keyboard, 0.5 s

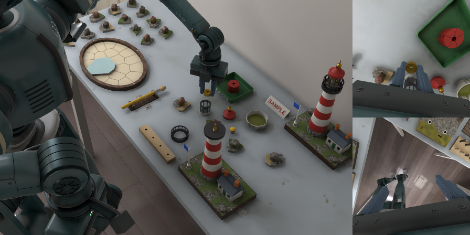R -151 674 345, 0 100 0, -26 0 -97, 110. L 98 1006 1052, 0 100 0, 93 0 -37, 25. Base. Camera 1850, 0 73 68, 100 1 0

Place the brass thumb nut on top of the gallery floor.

L> r83 s85 q3 x10
